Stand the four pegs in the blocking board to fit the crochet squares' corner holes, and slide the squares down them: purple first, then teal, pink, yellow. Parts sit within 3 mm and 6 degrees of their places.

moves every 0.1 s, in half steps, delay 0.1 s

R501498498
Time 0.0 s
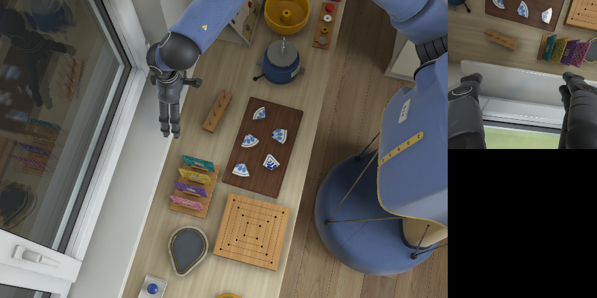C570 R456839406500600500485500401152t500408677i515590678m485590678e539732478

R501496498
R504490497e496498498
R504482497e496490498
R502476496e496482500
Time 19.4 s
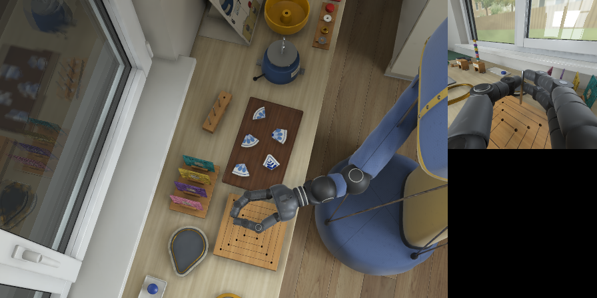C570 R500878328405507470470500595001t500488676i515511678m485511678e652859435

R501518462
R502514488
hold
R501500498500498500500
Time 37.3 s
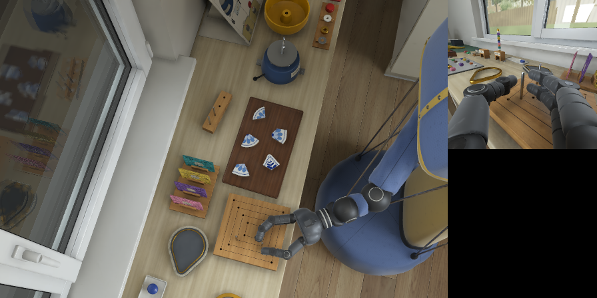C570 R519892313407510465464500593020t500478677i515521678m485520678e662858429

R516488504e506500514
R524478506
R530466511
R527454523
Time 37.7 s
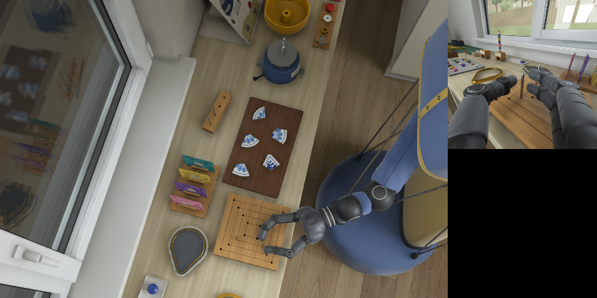C570 R522890314407510465464500593020t500478677i515521678m485520678e664857432

R511446544499504502500
R490452571499506502500
R474470599501506503500e502498566
R464486614501506503500e493498580
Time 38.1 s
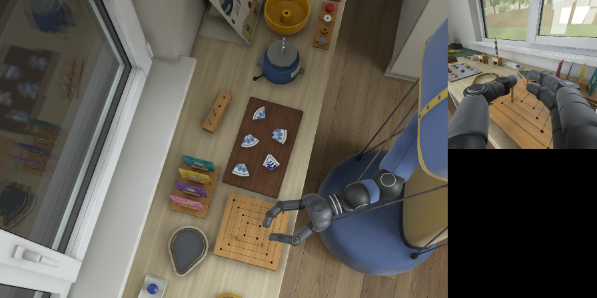C570 R523879327406510467467500594020t500478677i515521678m485520678e670856444

R460494621499508502500e493494580
R461496619499506502500e494492578
R463496620499506502500e495488579
R464500619499506502500e494486578
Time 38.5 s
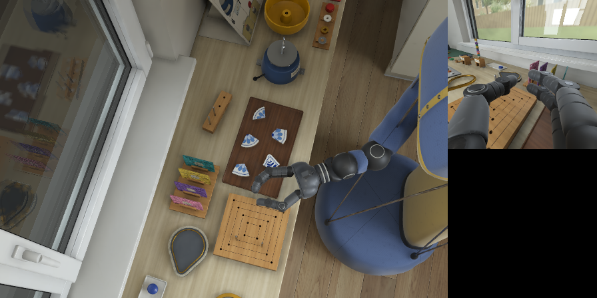C570 R515877351405509471471500596020t500478677i515521678m485520678e668855457

R464500619501506503500e492484577
R461502619502506501500e493484575
R461500619500506500500e491480574
R464502619499506502500e492478572
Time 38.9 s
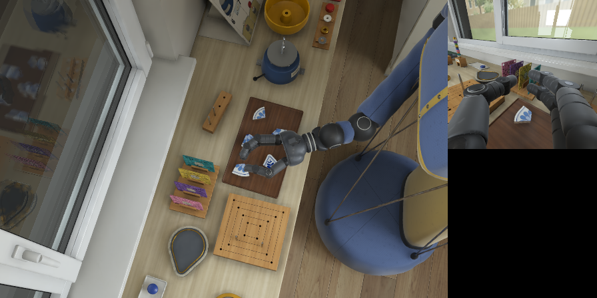C570 R506878381404509475475500597020t500478677i515521678m485520678e666851478

R463504620499506502500e491476570
R464506619500506500500e492478563
R464506619500508500500e492478559
R468512605501508503500e491482547
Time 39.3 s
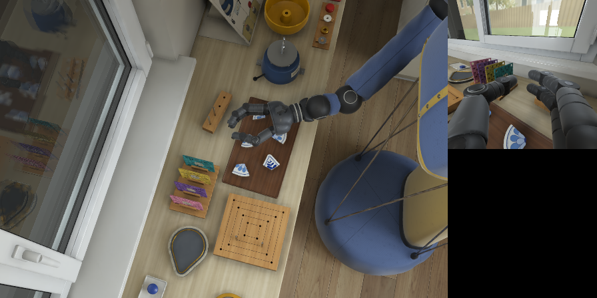C570 R497879408403508479479500598020t500478677i515521678m485520678e664846493

R473516587501508503500e493486530
R483520554500506500500
R493516521
R502510501
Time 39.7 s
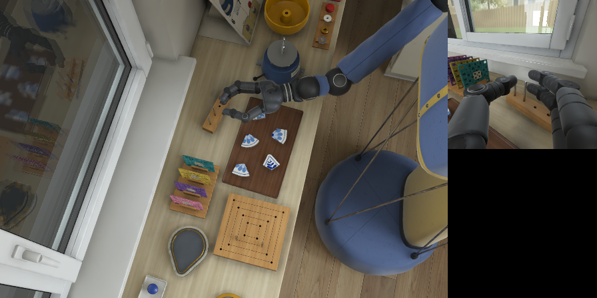C570 R492883424402507483483500599020t500478677i515521678m485520678e662844497

R502502496
hold
hold
hold
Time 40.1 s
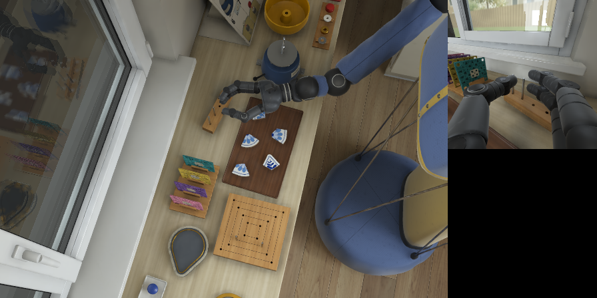C570 R491884424402507484484500599020t500478677i515521678m485520678e662844496

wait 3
R489520499
R478540500500502500500
R470538498
R469524495
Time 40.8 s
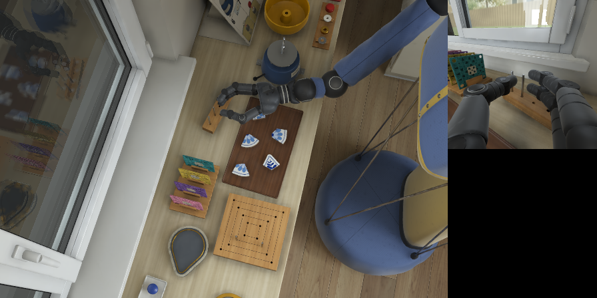C570 R489889424402507484484500599020t500478677i515521678m485520678e660846493

R475512496
R486504497
R492498498
hold
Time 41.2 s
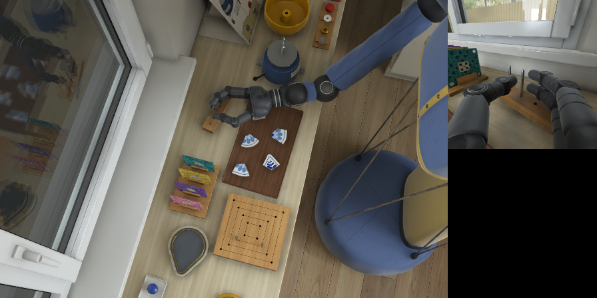C570 R483893424401507484484500599020t500478677i515521678m485520678e655848490

R501496498
hold
hold
Rt500504500i500495500m500495500
Rt500505500i500494500
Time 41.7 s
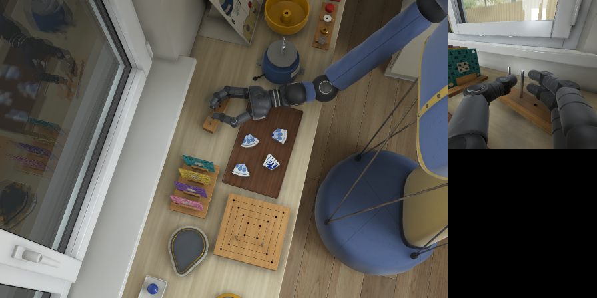C570 R483893424401507485484500599020t500478677i515521678m485520678e655848490

Rt500505500m500494500
Rt500505500i500494500m500494500
Rt500505500i500494500m500494500
Rt500505500i500494500m500494500
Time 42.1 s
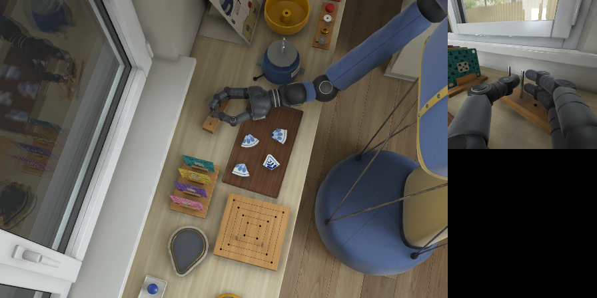C570 R483893424401507484484500599006t500485677i515514678m485513678e655848490

Rt500502500i500494500m500499500
Rt500502499i500498499m500497499
Rt500506497i500496497m500495497
Rt500508496i500496497m500494497
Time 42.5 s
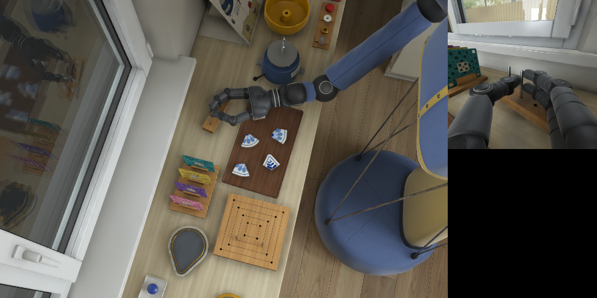C570 R483893424401507484484500599003t500486677i515511679m485511679e655848490

hold
Ri500495498m500494498
Ri500494498
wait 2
R502488496t500509496i500493497m500492497e496496512
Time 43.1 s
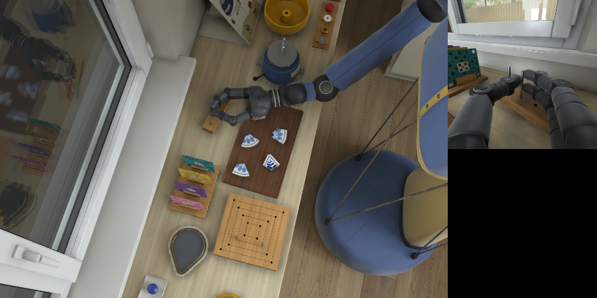C570 R483893424401507485484500599002t500487676i515511678m485511678e655848490

R502476496t500510496
R501462498i500493497
R505456496
R517460475502496501500
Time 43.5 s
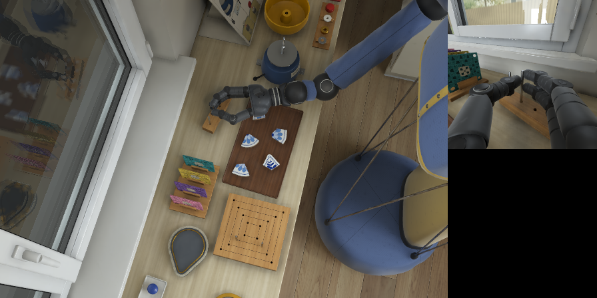C570 R483887424401507485485500599001t500487676i515510678m485511678e656847493

R531472449502494501500
R537478420500492500500e512506486
R537482398500492500500e508512471
R534486390500492500500e504516457
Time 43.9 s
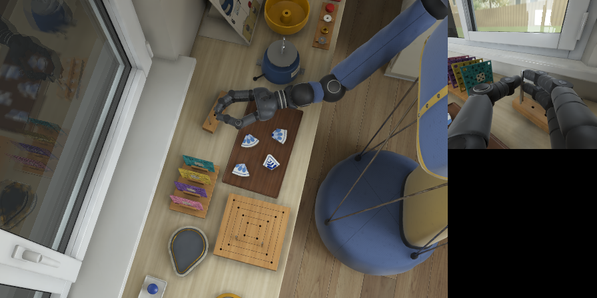C570 R488882413402508481481500598001t500487676i515510678m485511678e658847491

R532488386500492500500e503518450
R528492384500492500500e500520444
R526494385500494500500e497520440
R524494384502494501500e494518438
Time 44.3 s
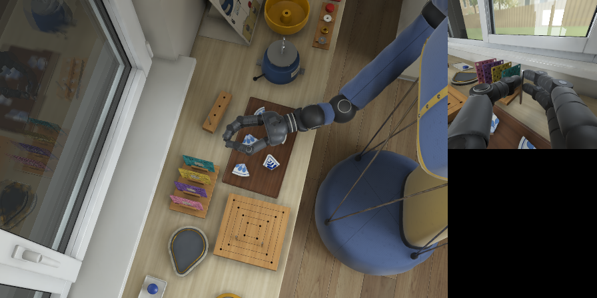C570 R496880386404508475475500597001t500487676i515510678m485511678e659852476

R524496384502492501500e495516436
R521498385500492500500e493516436
R522500383498492499500e491514435
R521502385500492500500e488512435
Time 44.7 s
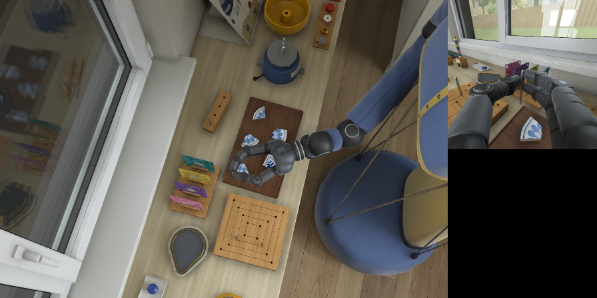C570 R501879361405508470470500595001t500487676i515510678m485511678e658856461

R522504388501492498500e486510439
R517512410501492498500
R512516438500492500500
R508518468
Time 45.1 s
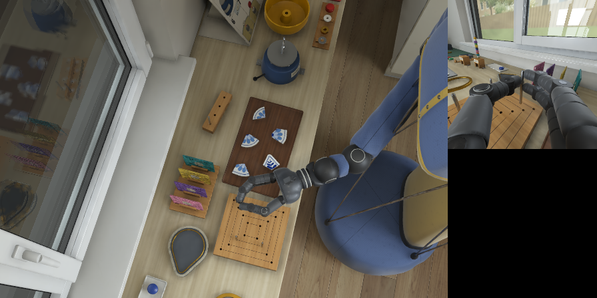C570 R505881341406508466466500594001t500487676i515510678m485511678e656858451

R505514491
hold
hold
R501498498
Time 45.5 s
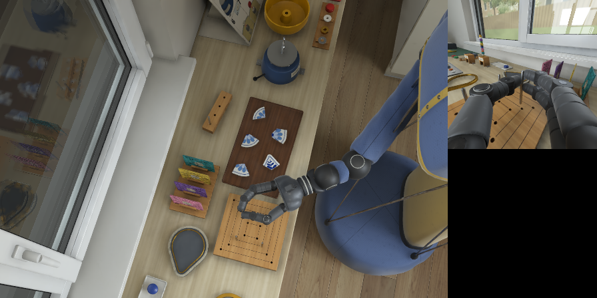C570 R506884337407508464464500593001t500487676i515510678m485511678e655858450

hold
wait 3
R500508500501500498500
R500516504504500497500
R501514503
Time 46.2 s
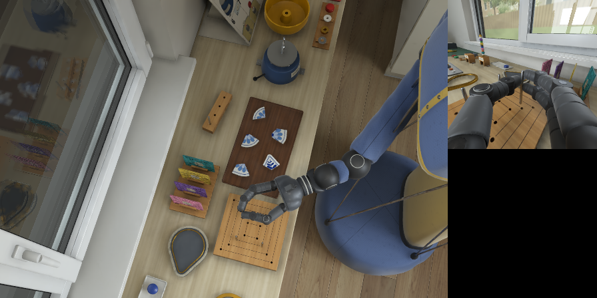C570 R505886337407509464464500593001t500487676i515510678m485511678e655858450

R500508500
R501506498
R501506498
R504506497
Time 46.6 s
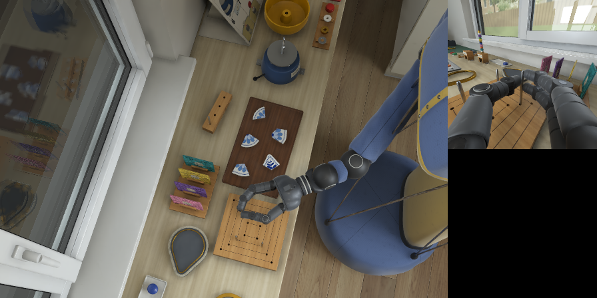C570 R505888338407510464464499593001t500487676i515510678m485511678e655858450

R502506496
hold
R501500498
hold
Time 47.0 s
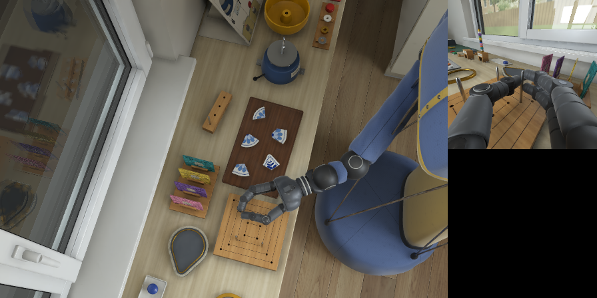C570 R505889338407510464464499593001t500487676i515511678m485511678e655858449

hold
R501504498
R501512498
R501514498
R502514496e495500502
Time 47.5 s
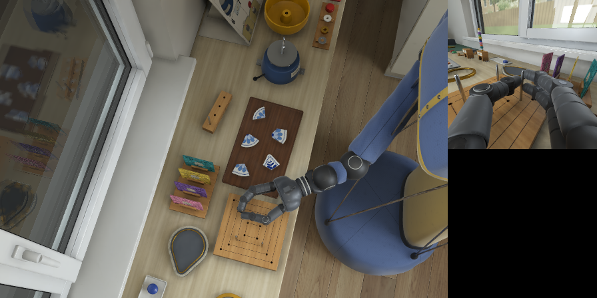C570 R505891338407510464464499593001t500487676i515511678m485511678e655858449

hold
R501502498m500491496
hold
hold
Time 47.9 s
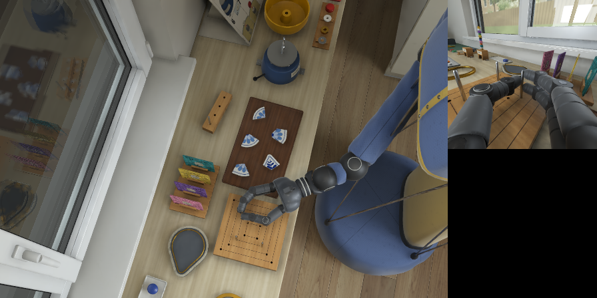C570 R505893338407510464464499593001t500487676i515511678m485511678e654858449

Rt500507497i500495498m500493497
Rt500502499i500498499m500498499
Rt500499500i500501500m500501500
Rt500498500i500502500m500502500
Rt500497500i500503500m500503500
Rt500496500i500504500m500504500
Rt500493500i500508500m500508500
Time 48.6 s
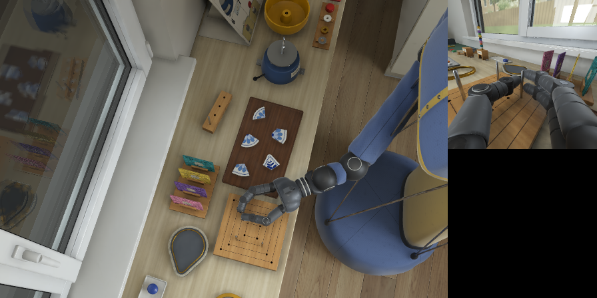C570 R505893338407510464464499593006t500484676i515513678m485513678e654858449

Rt500495500
hold
hold
hold
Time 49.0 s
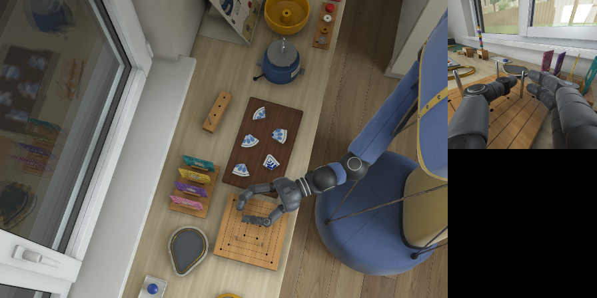C570 R505893338407510464464499593020t500478676i515520678m485521678e654858449

hold
R503498499
R511492501
R520484506
R528472508
R529460513
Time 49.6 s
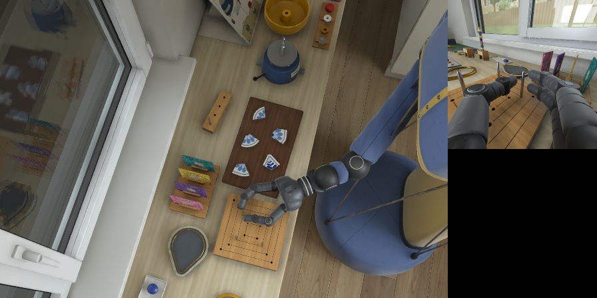C570 R508891339407510464464499593020t500478676i515521678m485521678e658857451

R519448528500502500500
R505444547499504502500e515494541
R485458578499506502500e504492558
R470476602499506502500e498488569
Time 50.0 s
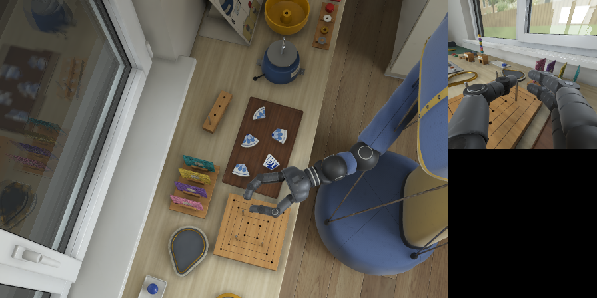C570 R511880347407510466465499594020t500478676i515520678m485521678e661856460

R462488613499506502500e495484574
R461494615499506502500e493482575
R463496616e493480575
R464498614499504502500e494480573
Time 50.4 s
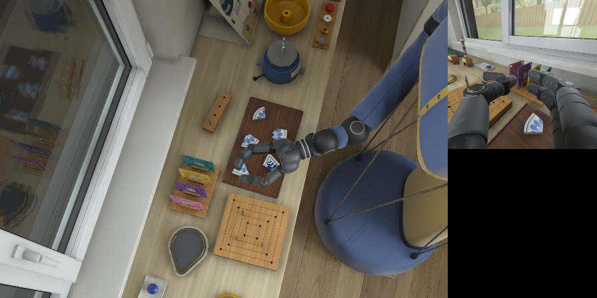C570 R503878369405510469469500595020t500478676i515521678m485521678e660853472

R464502614499506502500e491478570
R464504614499506502500e491478565
R464506614499506502500e491476561
R464510610499506502500e492478554
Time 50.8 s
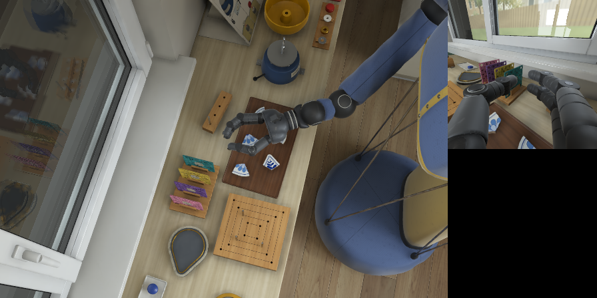C570 R494878395404508472472500596020t500478676i515521678m485521678e658849488

R470514593502506501500e493484539
R479520566502506501500e496490521
R490518533e497496505
R497514505e499502497
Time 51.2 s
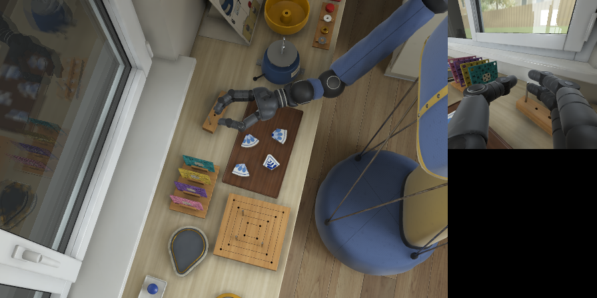C570 R487883417403507476476500597020t500478676i515521678m485521678e656845497

R502508496e500504496
hold
hold
hold
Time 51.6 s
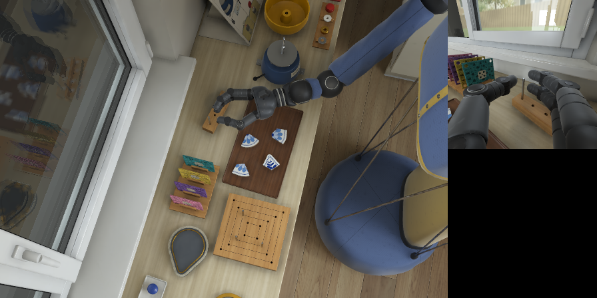C570 R487884417403507477477500597020t500478676i515521678m485521678e656845496

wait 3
R489518499
R477538497499502502500
R471538496
R472526492
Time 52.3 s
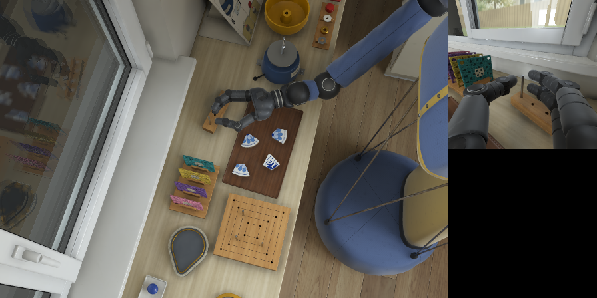C570 R484888417403507477477500597020t500478676i515521678m485521678e654847493

R478512495
R485502494
R493498496
Re492496507
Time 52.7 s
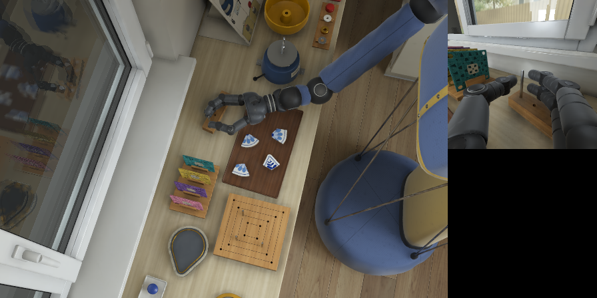C570 R479893416403506478478500597020t500478676i515521678m485521678e650849489

R501498498
hold
hold
hold
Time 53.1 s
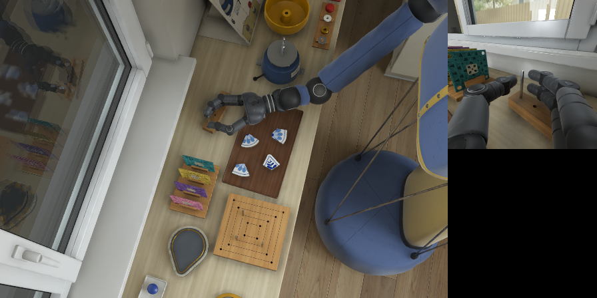C570 R479893416403507478478500597020t500478676i515521678m485521678e649848490

Rt500505500i500495500m500494500
hold
Ri500495500
Rt500505500i500495500m500494500
Ri500495500m500494500
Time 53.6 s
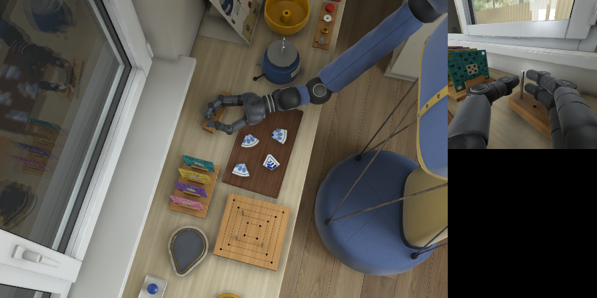C570 R479893416403507478478500597010t500483676i515516678m485515678e649848490

Rt500504500i500495500m500494500
Rt500505500i500495500m500497500
Rt500499500i500494500m500499499
Rt500503499i500498499m500496498
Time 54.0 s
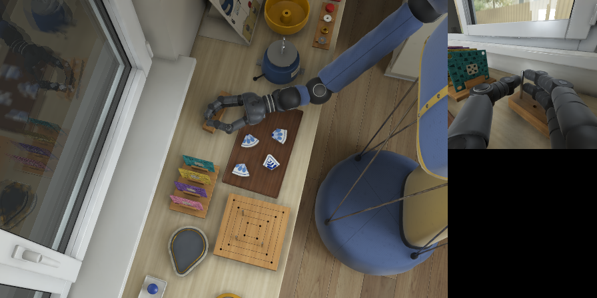C570 R479893416403507478478500597003t500486677i515511679m485512679e649848490

Rt500506497i500496497m500494497
Rt500509496m500493497
Ri500496498m500494498
hold
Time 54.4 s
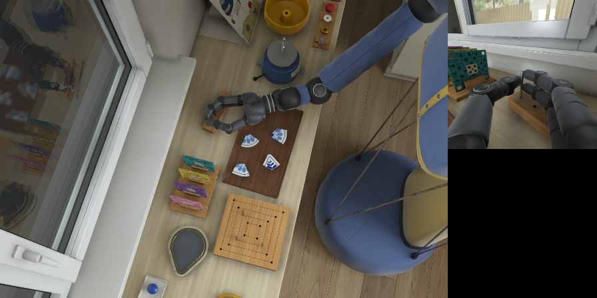C570 R479893416403507478478500597002t500487676i515511678m485511678e649848490

Ri500495498m500493498
hold
hold
R501488498t500509497i500493498m500492497
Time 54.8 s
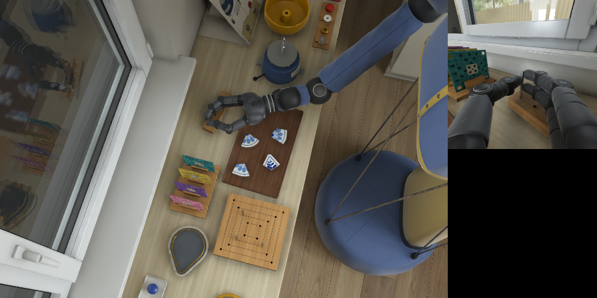C570 R479893416403507478478500597002t500487676i515511678m485511678e649848490

R502476496t500510496i500493497
R502462496m500491496
R505456494
R516460472500498500500
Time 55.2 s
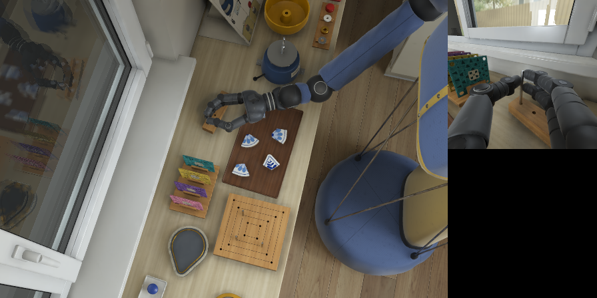C570 R479887416403507478478500597001t500487676i515511678m485510678e649848491

R530470446500494500500
R544478419500494500500e515508483
R554482400500494500500e521512468
R559486391e526516455
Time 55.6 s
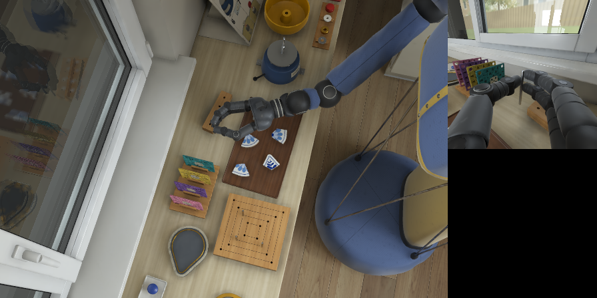C570 R486881402404507474474500597001t500487676i515511678m485510678e652848490

R560488392502496501500
R560490389
R558494392500496500500
R560496389500494500500e524512445
